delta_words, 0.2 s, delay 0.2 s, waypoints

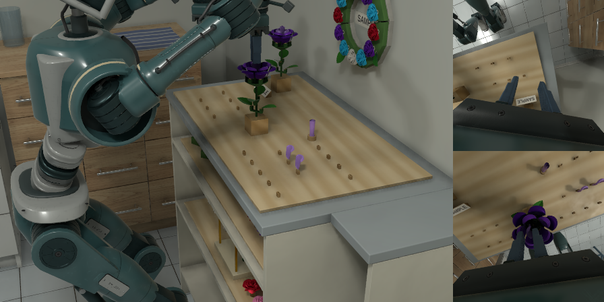R 68 497 1527, 0 100 -3, 15 -3 -99, 18. L -76 534 1815, 1 100 0, 19 0 98, 41. Base. Camera 713, -1 45 89, 100 2 0

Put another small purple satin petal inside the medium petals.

R up 20 L left 1 B500500500
